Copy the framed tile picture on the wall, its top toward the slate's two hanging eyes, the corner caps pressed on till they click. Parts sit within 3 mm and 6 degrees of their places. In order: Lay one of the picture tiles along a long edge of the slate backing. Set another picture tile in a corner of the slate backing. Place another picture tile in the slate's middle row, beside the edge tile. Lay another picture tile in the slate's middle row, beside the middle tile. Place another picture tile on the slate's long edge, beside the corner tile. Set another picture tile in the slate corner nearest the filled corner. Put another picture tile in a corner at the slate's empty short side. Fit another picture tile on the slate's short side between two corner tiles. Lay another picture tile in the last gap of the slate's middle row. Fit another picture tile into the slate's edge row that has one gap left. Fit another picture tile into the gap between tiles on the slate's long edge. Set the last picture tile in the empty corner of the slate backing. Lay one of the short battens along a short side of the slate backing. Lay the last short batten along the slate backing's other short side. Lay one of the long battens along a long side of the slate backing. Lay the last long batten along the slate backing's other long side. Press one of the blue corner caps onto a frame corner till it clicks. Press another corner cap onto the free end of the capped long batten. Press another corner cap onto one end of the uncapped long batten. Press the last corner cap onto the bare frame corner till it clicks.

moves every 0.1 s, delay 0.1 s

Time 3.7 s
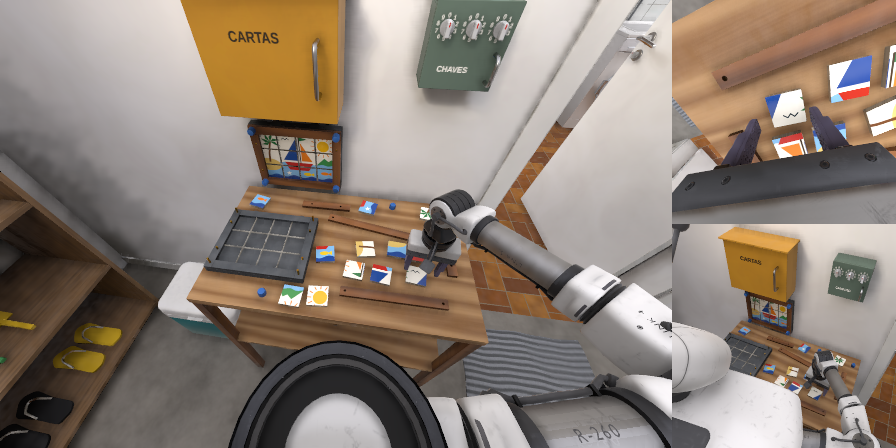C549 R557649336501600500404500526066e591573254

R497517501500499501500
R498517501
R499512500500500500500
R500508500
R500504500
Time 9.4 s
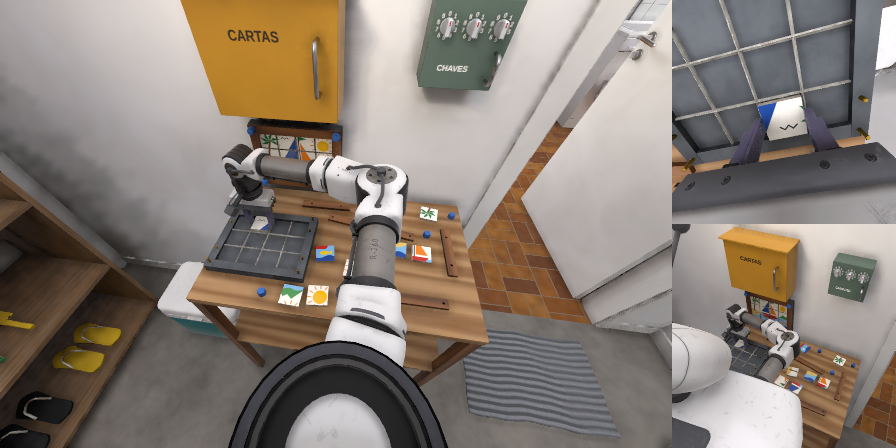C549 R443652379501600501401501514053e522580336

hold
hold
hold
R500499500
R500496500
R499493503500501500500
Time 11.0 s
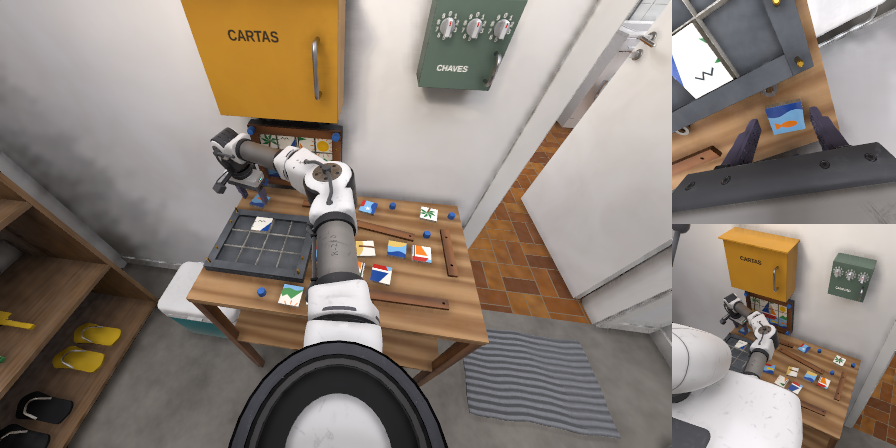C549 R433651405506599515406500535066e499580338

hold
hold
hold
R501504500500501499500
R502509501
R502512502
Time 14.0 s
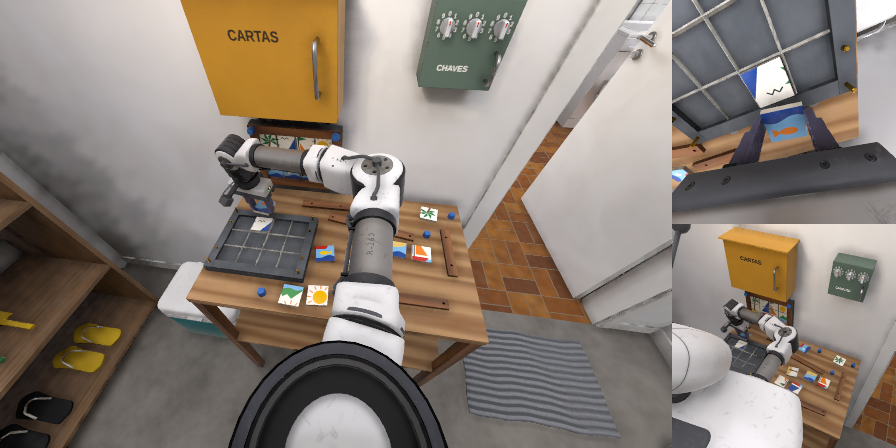C549 R445645386506598517404501528053e520575336

R535501434499494499500
R535501435499494500500
R532503440499494500500
R528506448499495499500e536499480
R521508460499496499500e525503485
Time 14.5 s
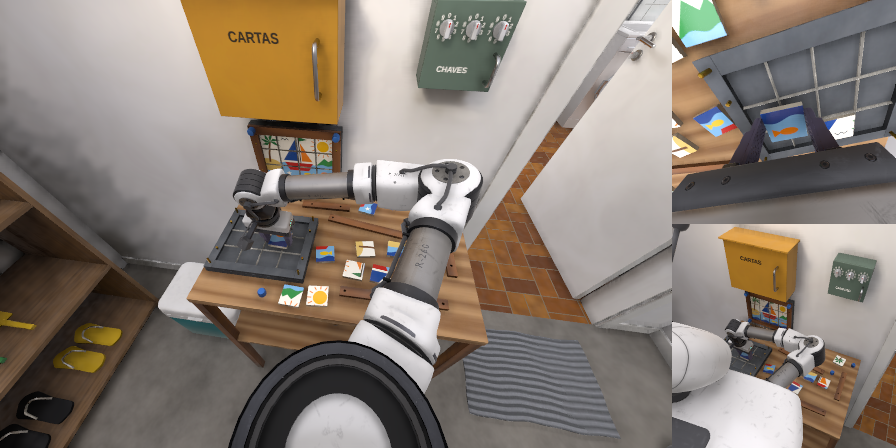C549 R462645354504598518402501518053e546571326

R515509472499497500500
R509507483499498500500
R505505491
hold
hold
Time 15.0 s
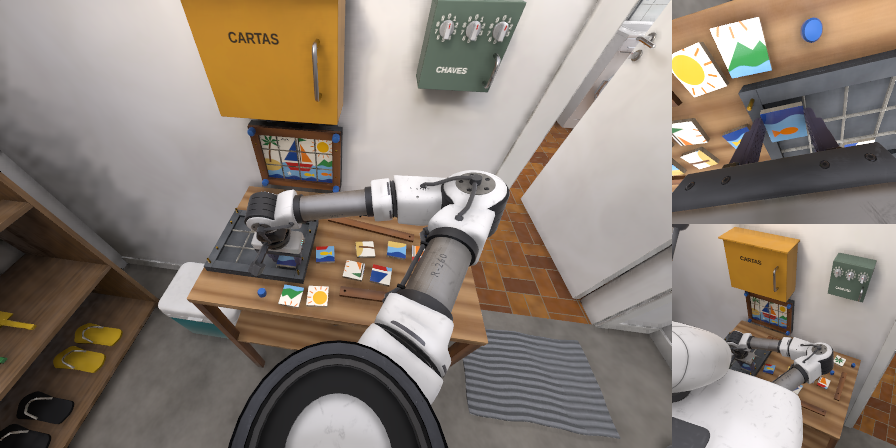C549 R468648344504598517401501514053e554572321

hold
R499502501
R498504501
R498506501
R498506500
R499505500
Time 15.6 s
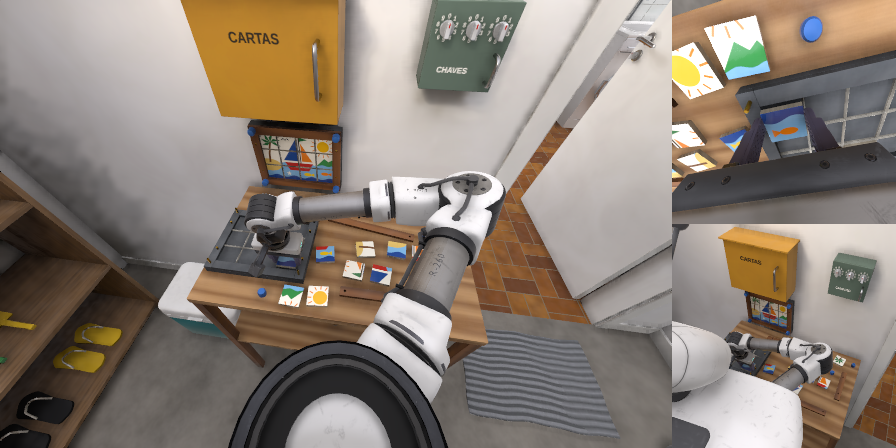C549 R468650344504598517401501514053e554573321

R500504500
R500503500
hold
hold
R500500500
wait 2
R500500500500500500513
hold
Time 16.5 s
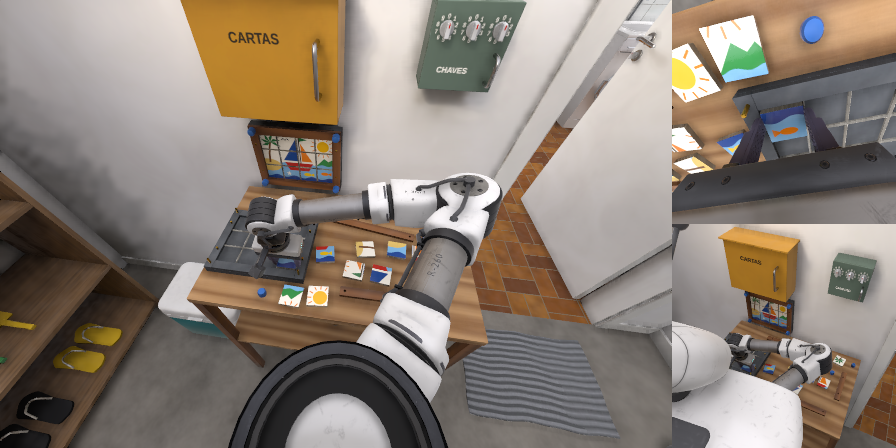C549 R467652344504598517401501514053e553574322

hold
hold
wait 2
R500499500
R500496500
R502493500
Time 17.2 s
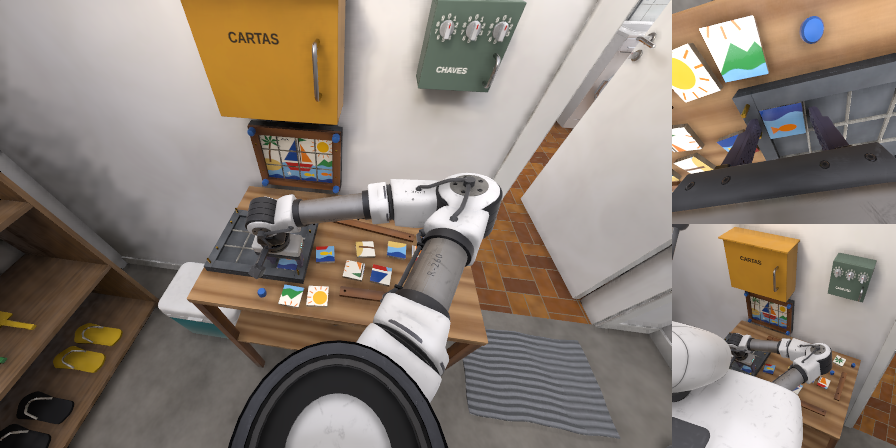C549 R467652344504598517401501514066e553574322

R506490499
R518491498499501501500
R534494497498502501500
R549497495496503501500
R559499493495503501500e545497453
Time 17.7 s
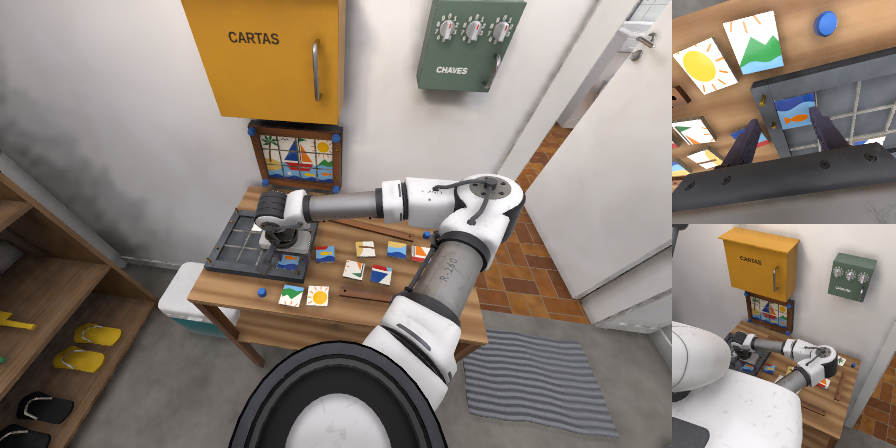C549 R475648343503599516401500515066e560571316

R564500494495504501500e544498447
R565500494495504501500
R565500494495504501500
R564501493495504501500
R559502494495503501500
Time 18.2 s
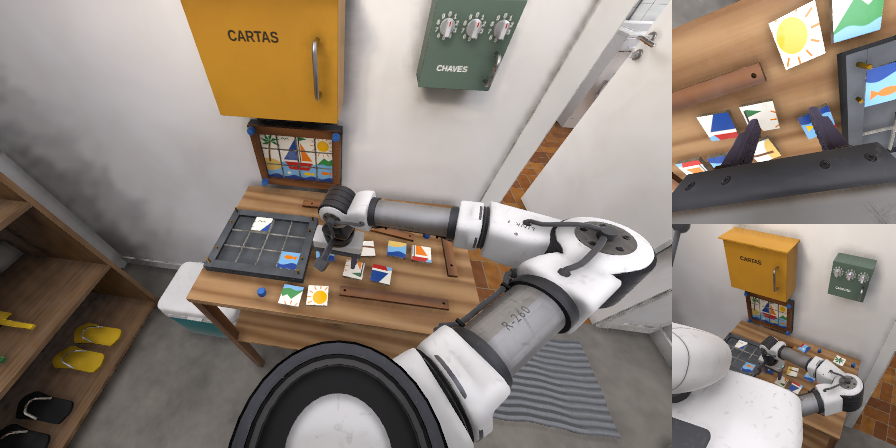C549 R506647340501600507402500521066e581568290

R552505495496503501500
R540507496497502500500
R528508497498502500500
R516506499
R508504499
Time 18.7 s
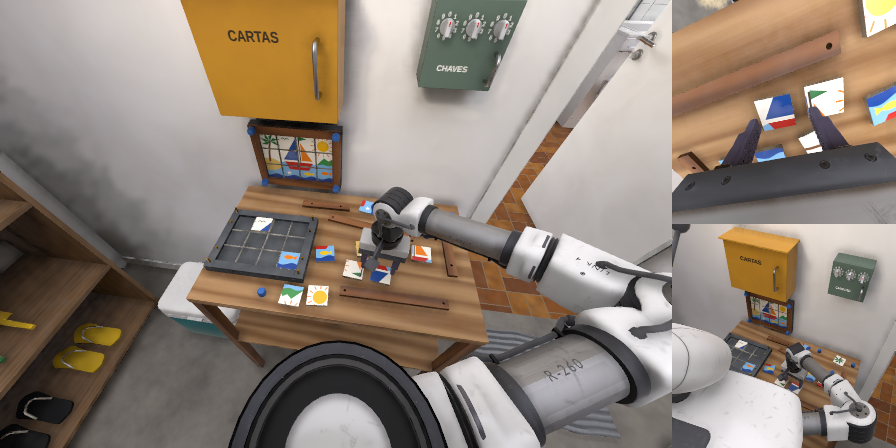C549 R530650337500600501403500526066e588567271

hold
hold
hold
R500505500
R500510500500500499500
R500513500
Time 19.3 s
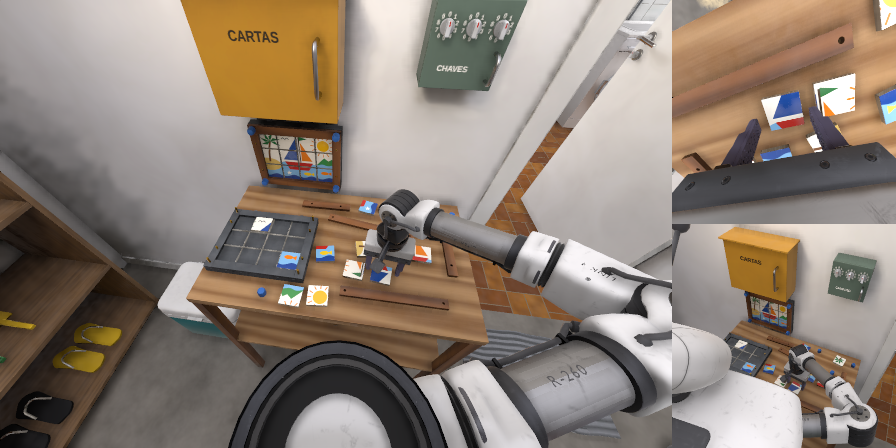C549 R532651337500600500404500526066e588568270

R500513501
R500510500
R500506500
hold
R500501500
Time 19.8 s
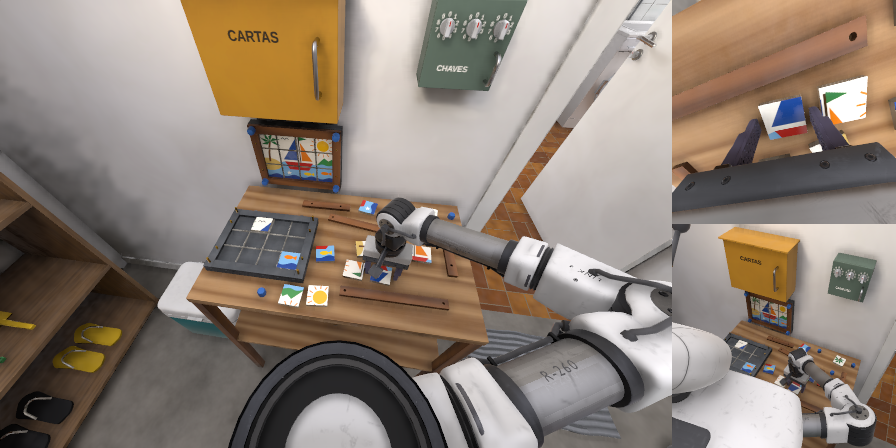C549 R532656337501600500404501526066e588571271

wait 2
R500500500500500500460
R500500500500500500460
R500500500500500500460
hold
R500500500500500500460
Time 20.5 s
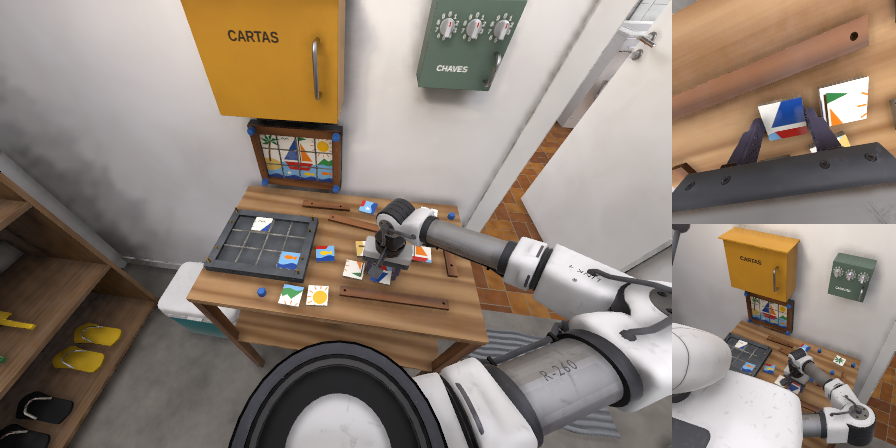C549 R532657337501600500404501526053e588571271

R500500500500500500490
R500498500500500500490
R499494500500501500490
R494489502500506500500e499499503
R485483505500514500500
R473480508500525500500
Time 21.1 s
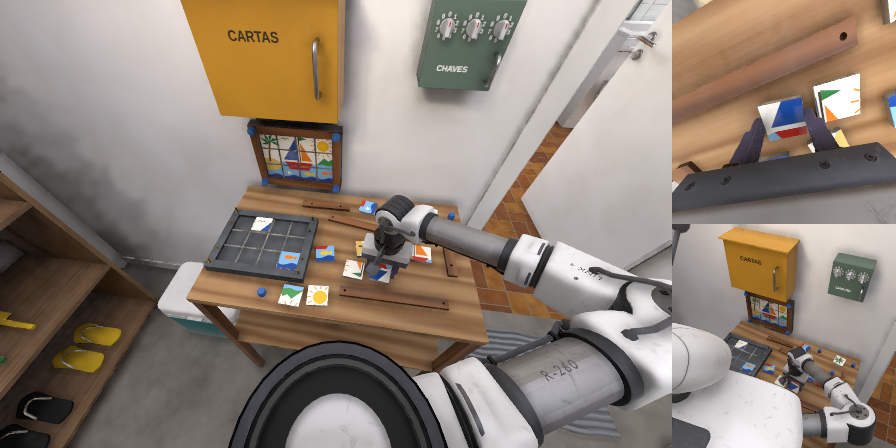C549 R530654338501600500405501532053e588570272

R461479512499537501500
R451482514499545501500
R447486516500549501500
R446491516500551500500e475503548
R446495516500552501500e470507548
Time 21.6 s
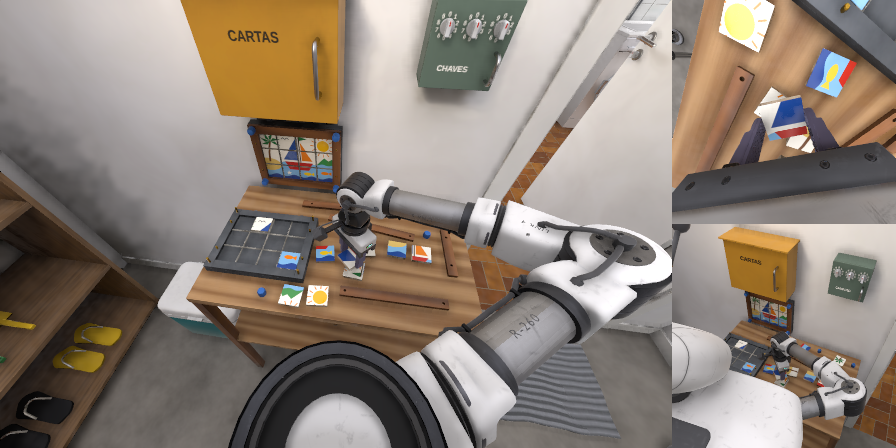C549 R508645344501600500449500586053e581568289

R446499516500552501500e469507545
R446500516500552501500e464507544
R446500516500552500500
R446500516500552500500
R446500516500552500500
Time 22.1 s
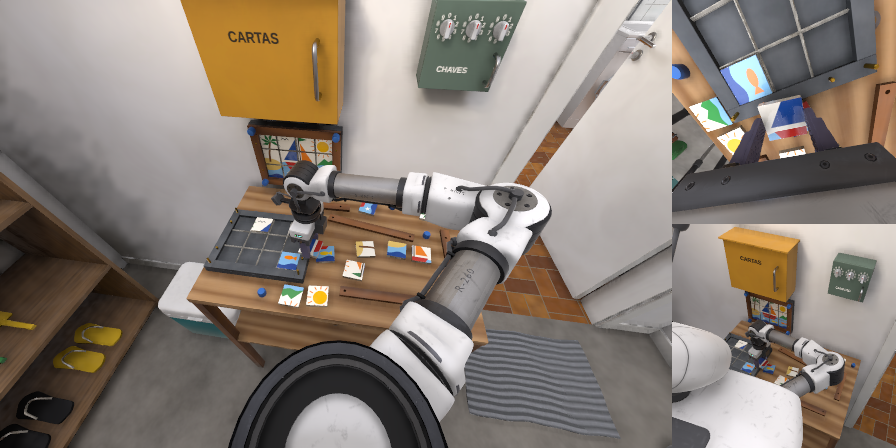C549 R481645353501600500537500593053e564572313

R447499516500551501500
R447499516501551500500
R448499516501551500500
R451502515500547500500
R458505513500540501500e462509516
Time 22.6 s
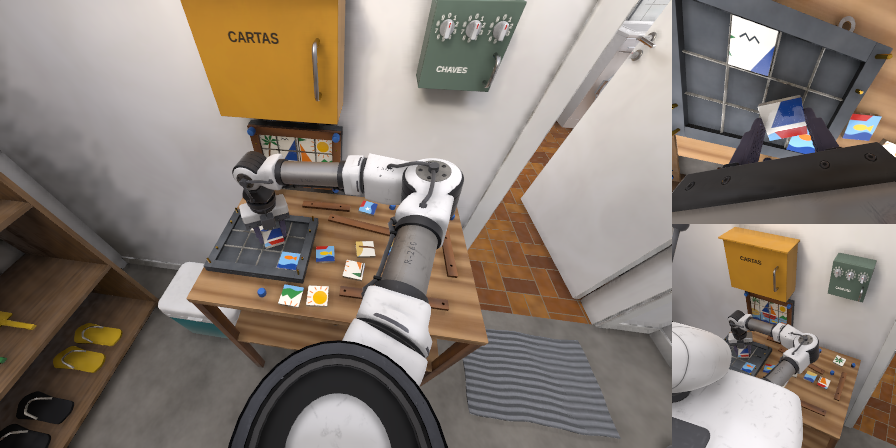C549 R454645361501600500596499529053e540572329

R468507509500531500500
R478507506500522500500
R487505504500513500500
R494503503501507500500
R498501501
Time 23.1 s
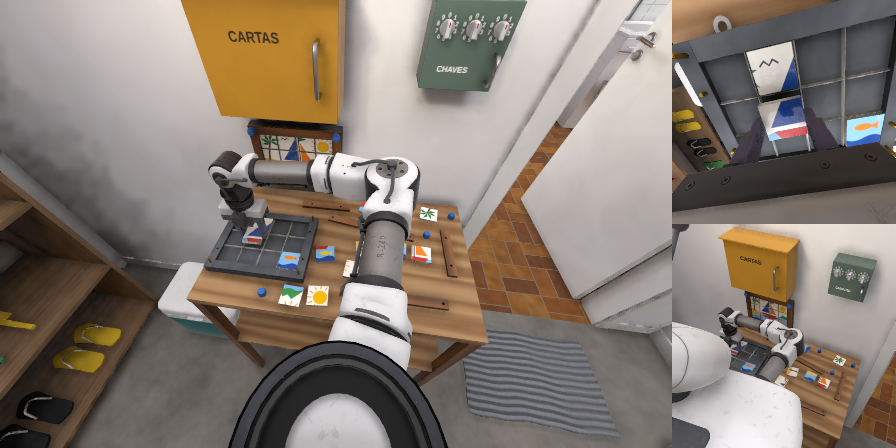C549 R441648365501600500599499487053e526575335

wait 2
R500500500
hold
R500501500
R501504500499500500500
R502506500
R501507500
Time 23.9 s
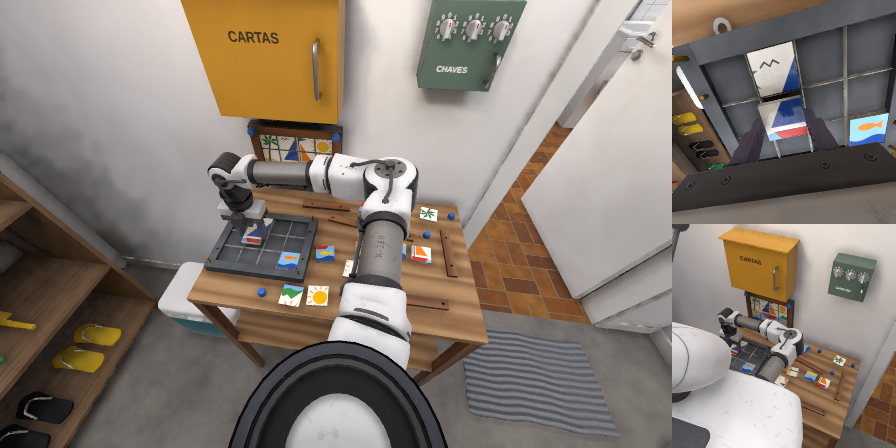C549 R441649365501600500599499486053e525576335

R501507500
R500506500
R500505500
R500503500
hold
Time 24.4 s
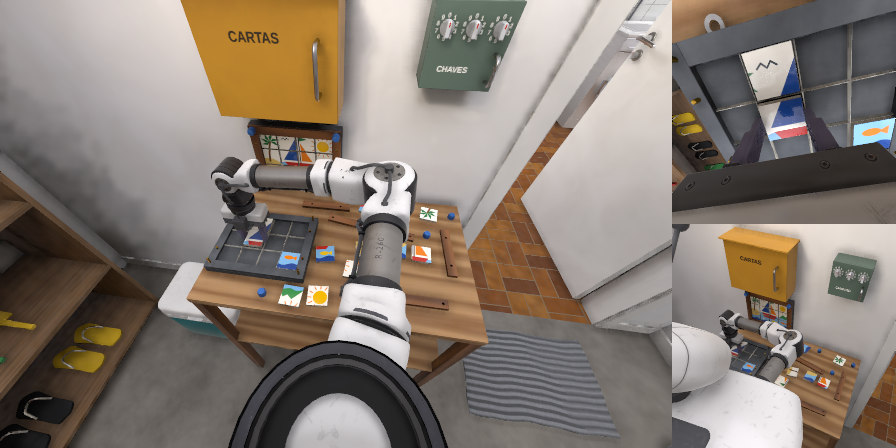C549 R441652365501600500599499486053e525578335

hold
R500500500500500500513
hold
hold
hold
hold
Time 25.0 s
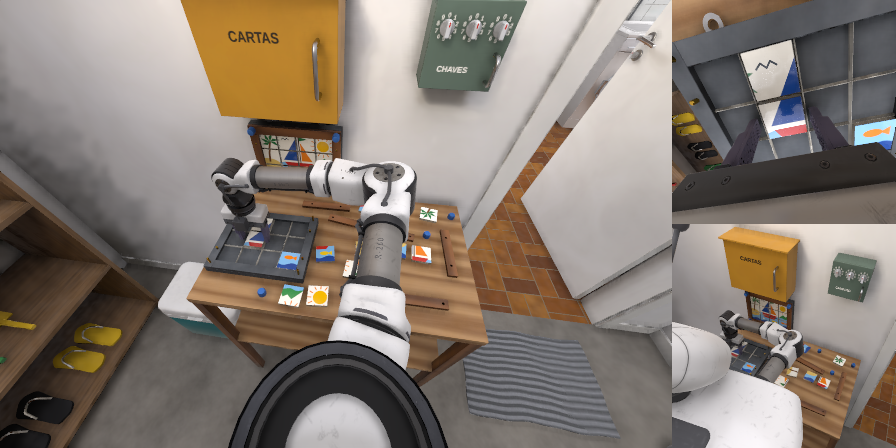C549 R441653365501600500599499486066e525578335

R501498500
R504495500500499500500
R514492499500495500500
R527492498500490500500
R545494496500484500500
R560497495500479500500
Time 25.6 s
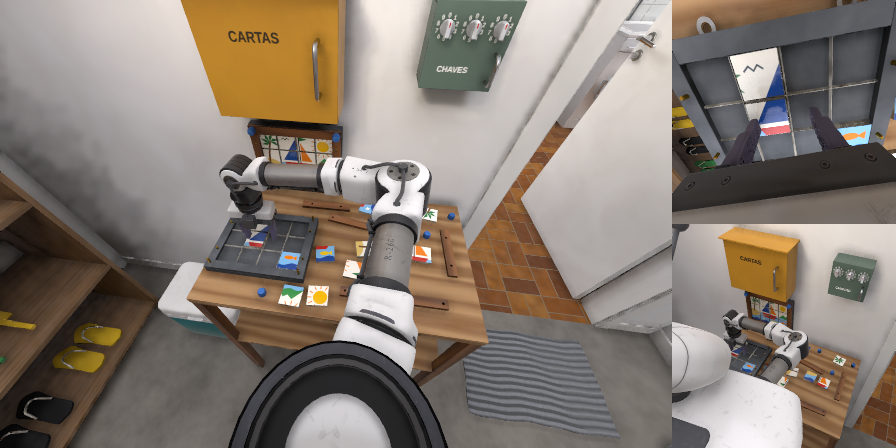C549 R449650364501600500600499495066e530576333

R569499494500476500500
R572500494500475500500
R572501494500474500500
R572501494500474500500
R572500493500474500500
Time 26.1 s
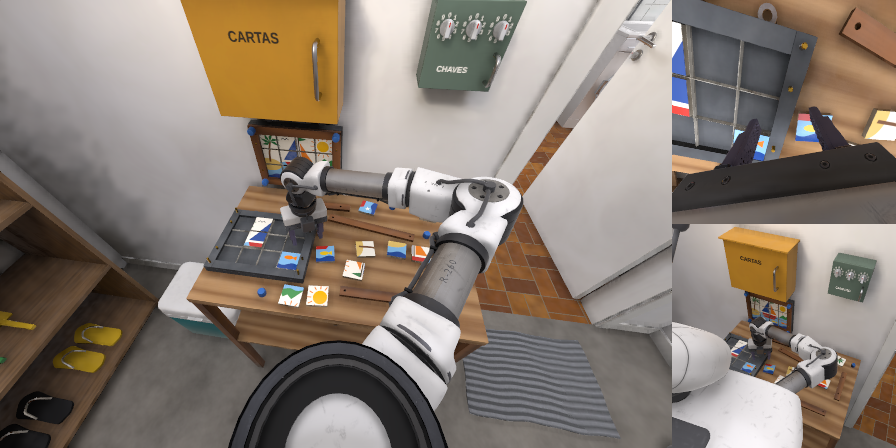C549 R484649361500600500593500538066e558573318

R572500493500474500500
R572500494500474500500
R572500494500474499500
R572500494500474499500
R572500494500474499500e522501457
